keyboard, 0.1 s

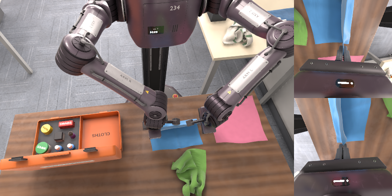R 12 849 336, -2 98 20, 11 20 -97, 2. L 239 875 376, -3 95 30, -11 -30 95, 2. Base. Camera 939, -1 86 51, 100 2 0

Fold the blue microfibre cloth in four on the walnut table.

R> d1 f6 s8 i1 x1 L> d1 f3 s5 i2 x1
